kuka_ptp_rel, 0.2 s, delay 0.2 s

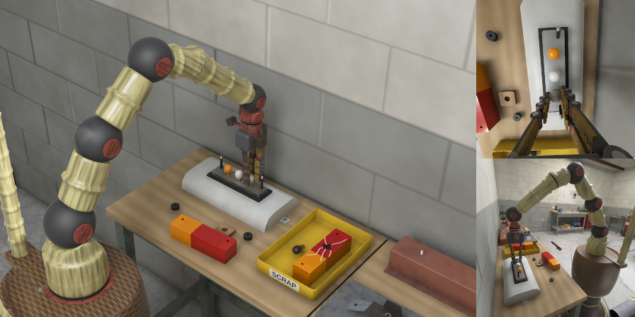R joints 0 29 7 94 0 49 83, 651 -3 102, 0 0 -100, 99 11 0, 22. Torso joints 142. Camera -635 -1318 1460, 56 60 -57, 73 -69 0

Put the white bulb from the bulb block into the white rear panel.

PTP_REL {A1 -0.03, A2 0.09, A3 0.04, A4 -0.05, A5 0.00, A6 -0.09, A7 0.03}
GRIP(12.5)
